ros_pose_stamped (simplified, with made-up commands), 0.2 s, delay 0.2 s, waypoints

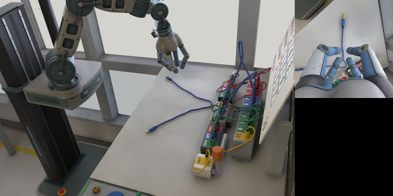R 555 143 973, 18 8 -98, 96 18 19, 28, tips 0 -24 157, 24 0 157, 0 24 157, -23 0 158. Base. Camera 938 -900 1634, -37 72 -59, 92 38 -12
pose: {position: {x: 0.5550, y: 0.1435, z: 0.9732}, orientation: {x: 0.634, y: 0.766, z: 0.088, w: 0.046}}
gripper: {position: 0.0284}
thumb: {thumb_x: 0.0000, thumb_y: -0.0238, thumb_z: 0.1575}
index: {index_x: 0.0237, index_y: 0.0000, index_z: 0.1575}
middle: {middle_x: 0.0000, middle_y: 0.0236, middle_z: 0.1572}
ring: {ring_x: -0.0234, ring_y: 0.0000, ring_z: 0.1575}
base: {forward: 0.0000, left: 0.0000, turn_left: 0.000}

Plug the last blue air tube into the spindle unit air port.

pose: {position: {x: 0.5119, y: 0.1857, z: 0.9182}, orientation: {x: 0.651, y: 0.757, z: 0.056, w: 0.012}}
gripper: {position: 0.0282}
thumb: {thumb_x: 0.0000, thumb_y: -0.0239, thumb_z: 0.1576}
index: {index_x: 0.0238, index_y: 0.0000, index_z: 0.1577}
middle: {middle_x: 0.0000, middle_y: 0.0236, middle_z: 0.1573}
ring: {ring_x: -0.0241, ring_y: 0.0000, ring_z: 0.1571}
base: {forward: 0.0002, left: 0.0000, turn_left: 0.000}
